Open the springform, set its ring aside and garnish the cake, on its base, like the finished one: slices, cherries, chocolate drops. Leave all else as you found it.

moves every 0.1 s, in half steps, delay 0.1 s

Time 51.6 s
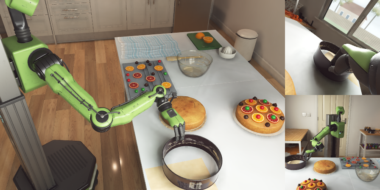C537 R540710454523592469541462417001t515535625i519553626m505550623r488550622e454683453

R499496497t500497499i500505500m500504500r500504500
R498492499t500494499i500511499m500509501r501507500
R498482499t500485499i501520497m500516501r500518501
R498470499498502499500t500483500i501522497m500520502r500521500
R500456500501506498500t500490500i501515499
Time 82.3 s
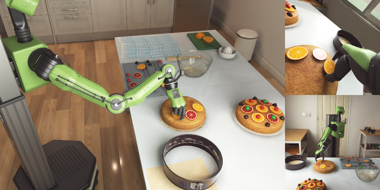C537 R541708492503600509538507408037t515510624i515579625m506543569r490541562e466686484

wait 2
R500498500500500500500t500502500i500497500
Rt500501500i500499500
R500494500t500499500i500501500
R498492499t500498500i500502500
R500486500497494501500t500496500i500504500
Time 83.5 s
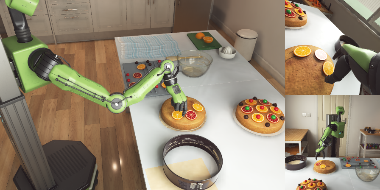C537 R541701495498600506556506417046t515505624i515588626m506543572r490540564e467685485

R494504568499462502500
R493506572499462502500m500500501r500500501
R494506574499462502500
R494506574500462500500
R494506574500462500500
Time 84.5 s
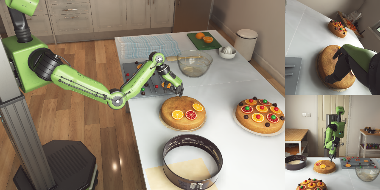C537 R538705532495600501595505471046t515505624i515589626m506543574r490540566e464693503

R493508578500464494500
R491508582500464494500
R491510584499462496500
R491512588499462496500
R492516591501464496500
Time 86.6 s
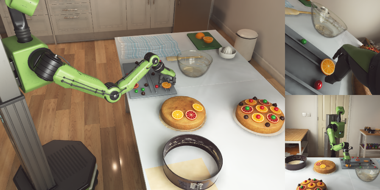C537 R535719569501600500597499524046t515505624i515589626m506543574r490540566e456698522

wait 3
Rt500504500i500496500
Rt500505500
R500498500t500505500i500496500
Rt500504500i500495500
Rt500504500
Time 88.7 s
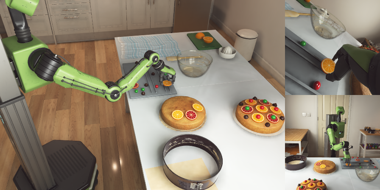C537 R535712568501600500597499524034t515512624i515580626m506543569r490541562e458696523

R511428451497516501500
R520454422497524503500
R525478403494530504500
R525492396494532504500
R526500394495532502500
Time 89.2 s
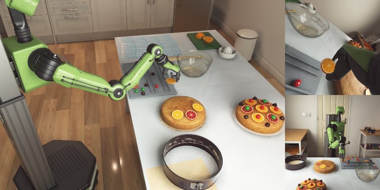C537 R539701549498600497600502503034t515512624i515580626m506543569r490541562e464690514

R526500394494532500500
R525500392494532500500
R525500392494532500500
R526500393496532499500
R525502396496532499500
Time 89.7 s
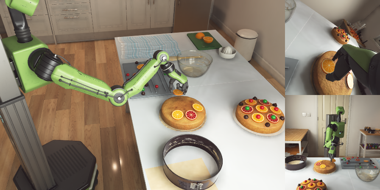C537 R546701521497600493597501474034t515512624i515580626m506543569r490541562e467687499

R520510405496530499500
R516518421496526499500
R509526452498516499500
R502528482
R498520499
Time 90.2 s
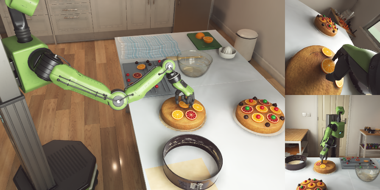C537 R550705505496600492590500457034t515512624i515580626m506543569r490541562e467686491

hold
R500500500501500498500
hold
hold
R499498502
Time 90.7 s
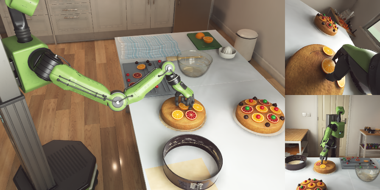C537 R550707505497600492590500457034t515512624i515579626m506543569r490541562e467687491

R499496502t500501500i500499500
R500494500t500499500i500501500
R498492499t500498500i500502500
R497480503500498500500t500496500i500504500
R491470512499494502500t500495500i500505500
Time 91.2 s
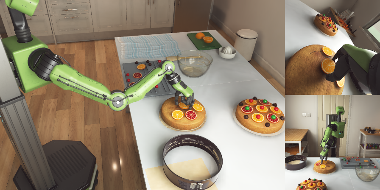C537 R550705505497600492590500457037t515510625i515582626m506543569r490541562e467686491

R476476538497484501500t500488500i500512500m500500502r500499502
R459492566496474501500t500490500i500511500m500500503r500499503
R448504585495468502500m500500504
R444506590497466503500r500500502
R441508591499466504500
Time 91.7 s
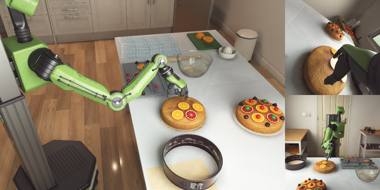C537 R540702521498599488598500478055t515499625i514594626m506543573r490540565e464692496

R441508591501466504500m500500501
R443508592502466505500
R442508594503468503500
R442508594505468504500
R442508594505468504500
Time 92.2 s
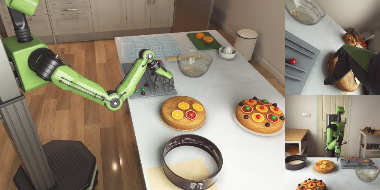C537 R524704545498599489600503508055t514498625i514594626m506543574r490540566e458700508

R443508592506468502500
R441508591508468503500
R441506591508468503500
R440506593508468501500
R440508593508468501500
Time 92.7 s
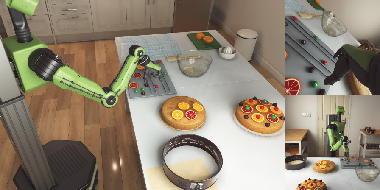C537 R510706568499600495593503537055t514498625i514594626m506543574r490540566e449705522

R441510591508468501500
R441512591508466501500
R442516589506466500500
R446518585504468499500
R451518576504470499500
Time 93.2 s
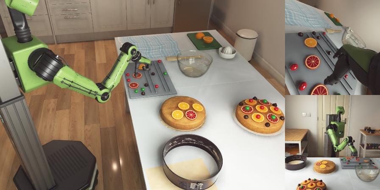C537 R495710591499600501578500563055t514498625i514594626m506543574r490540566e437708536

R462516558503476499500
R473512539500482500500
R486508520
R495504509
hold
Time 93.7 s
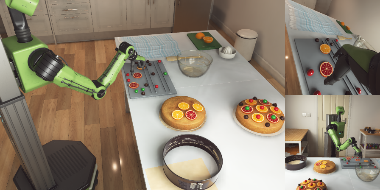C537 R489712600499600501569500573055t514498625i514594626m506543574r490540566e432708541

hold
R500500500
hold
R500504500t501503500i501498500
R498516499t501504500i501497500
R497530501t500504500
R497534501t500504500i500497500
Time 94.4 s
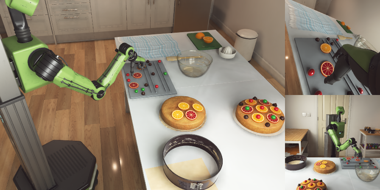C537 R489716600499600501569500573050t515502625i515592626m506543574r490540566e431709540

R499528502501500498500t500504500i500497500
R500518500t500504500i500497500
R500508500t500504500i500497500
R498504499500500500500t500504500i500497500
Ri500497500
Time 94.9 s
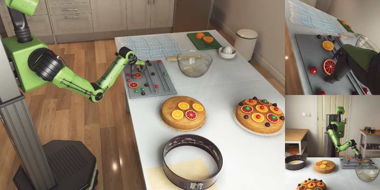C537 R489720600499600502568499573044t515506624i515587626m506543574r490540566e430711539

Rt500504500i500497500
Rt500504500i499497500
Ri499497500
Rt500504500i500497500
Rt500499500i500496500
hold
Ri500496500
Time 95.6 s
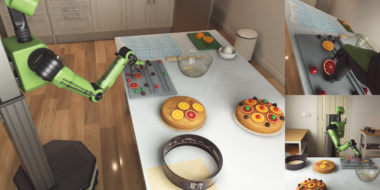C537 R489720601499600502568499573040t515508624i515582626m506543574r490540566e430711539

R500504500i500496500
Ri500495500
Ri500495500
Ri500494500
Rt501504500i501496499
Rt501506500m500500497r500500498
Ri501496499r500500497
Rm500500497
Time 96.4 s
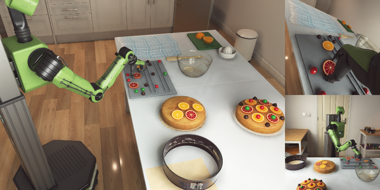C537 R489720600499600502568499573038t515508624i515578625m506543572r490540564e430711539

Rm500500497r500500497
Rr500501498
R500502500
R500486500
R502466501
R506434496
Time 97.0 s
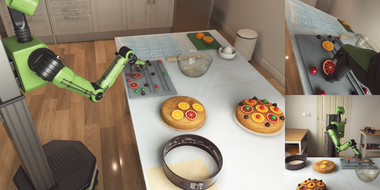C537 R489717600499600502568499573037t515508624i515578625m506543569r490541561e431710540

R511416487498502499500
R531424467492508497500
R551444446489514496500
R566470430486518497500
R572490424486520497500
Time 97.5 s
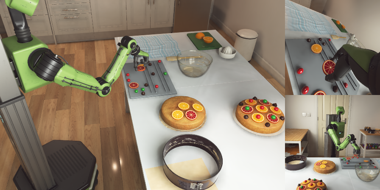C537 R498701590501600495574502567037t515509624i515578625m506543569r490541561e443702539

R575500423487520495500
R576500421487520495500
R574500420487520495500
R574500420489520496500
R576500421489520496500
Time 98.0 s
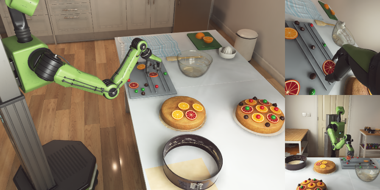C537 R518701570503599483585507552037t515509624i515578625m506543569r490541561e454697527

R576498419491520497500
R574500419490522498500
R574500420492522497500
R574500420494522498500
R574500420496520499500
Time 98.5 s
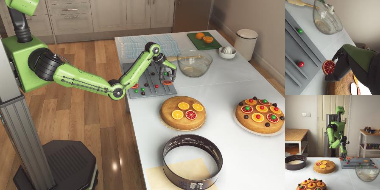C537 R537701549500597476594509534037t515509624i515578625m506543569r490541561e464689517

R576498419497520501500
R574500419499522502500
R574500420503524503500
R570502424505522504500
R557514438508520503500
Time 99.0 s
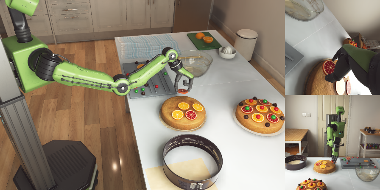C537 R556701529492597477598512514037t515509624i515578625m506543569r490541561e472675510

R539530457508516503500
R521536478504510501500
R506532494
R499520502
R499508504501500498500
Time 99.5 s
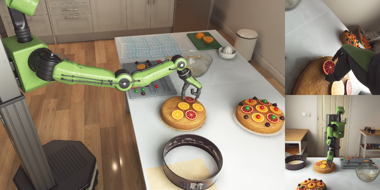C537 R561708523488598481599513507037t515509624i515578625m506543569r490541561e474671509

hold
hold
R500498500500500500500t500504500i500497500m500500499
Rt500501500i500499500m500500499
R500496500t500499500i500501500m500500501
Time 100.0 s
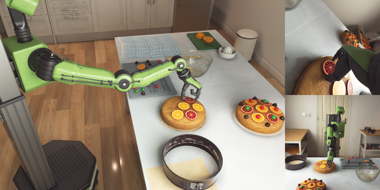C537 R561708523489598481599513507037t515509624i515578625m506543568r490541561e474671509

R500490500t500497500i500502500m500500501
R499476502500498500500t500496500i500503500
R494464511498494499500t500495500i500507500
R476468538496488499500t500490500i500514500m500500502r500499503
R454482568495480496500t500494500m500500504r500499504
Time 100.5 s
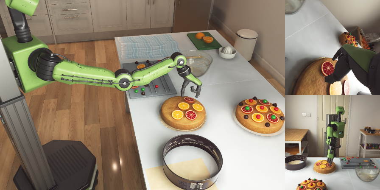C537 R560702526490598480599512511048t515502624i515587625m506543570r490541562e473671510

R440496589496478494500i500508500
R436504594499476496500m500500503r500500502
R438508594503478499500
R440508595504478499500r500500501
R439508597506478500500
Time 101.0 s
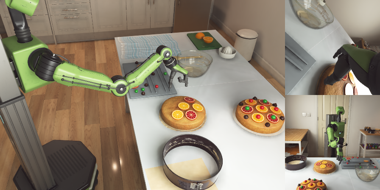C537 R544703549498598478595508530055t515499624i515595625m506543574r490540566e466685518

R437506596508478501500
R437506596508480503500
R437506596509480503500
R439508597510480502500
R439508597512480502500
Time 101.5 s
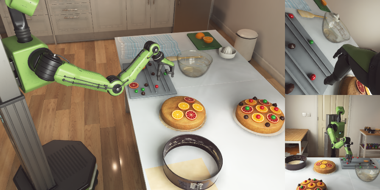C537 R528705574501599486587506548055t515499624i515595625m506543574r490540566e458692529

R437508596512482502500
R437508596512482502500
R438508594512480502500
R438506594512480502500
R437510596511480504500
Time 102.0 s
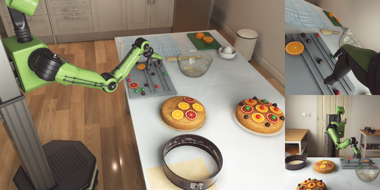C537 R512707599500600496577502563055t515499624i515595625m506543574r490540566e448695542

R437514596509478503500
R440518593506476502500
R446520585504476499500
R456516567503480499500
R468514548502486501500
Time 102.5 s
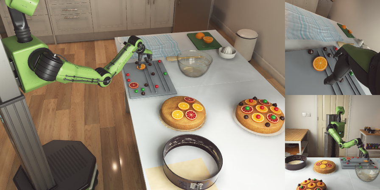C537 R498711621499600501563500578055t515499624i515595625m506543574r490540566e439693552

R482508525500492500500
R492506510
hold
hold
hold
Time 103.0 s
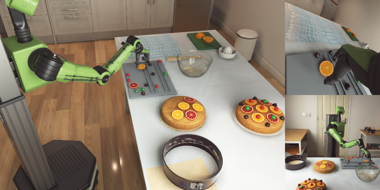C537 R496713624499600501560500580055t515499624i515595625m506543574r490540566e438692554

R494500504504498495500
R490498509509496493500
R483498517516496487500
R480496525521494484500
R475500527522494480500
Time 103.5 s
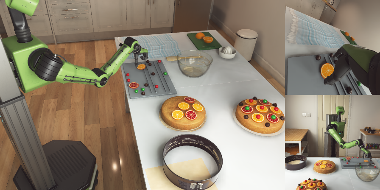C537 R493712628507599512557486581055t515499624i515595625m506543574r490540566e433698553

R477502528522494480500
R482516519517496487500
R491526512509500493500
R497524503
R499514502
